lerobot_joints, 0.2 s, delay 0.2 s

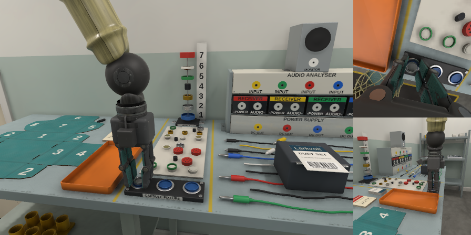R joints 134 3 -37 134 -103 24 101, 436 -481 38, -1 -1 -100, -45 -89 1, 29. Torso joints 615. Base. Camera 5 -450 316, 91 -27 -31, -29 -96 -3
{"j1.pos": 134.3, "j2.pos": 3.1, "j3.pos": -37.2, "j4.pos": 134.1, "j5.pos": -102.9, "j6.pos": 23.7, "j7.pos": 101.3, "grip.pos": 26, "t1.pos": 615.0, "forward.pos": 0.0, "left.pos": 0.0, "turn_left.pos": 0.0}

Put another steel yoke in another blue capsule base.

{"j1.pos": 134.9, "j2.pos": 1.8, "j3.pos": -38.2, "j4.pos": 134.3, "j5.pos": -104.5, "j6.pos": 25.0, "j7.pos": 102.9, "grip.pos": 26, "t1.pos": 615.6, "forward.pos": 0.2, "left.pos": 0.0, "turn_left.pos": 0.0}
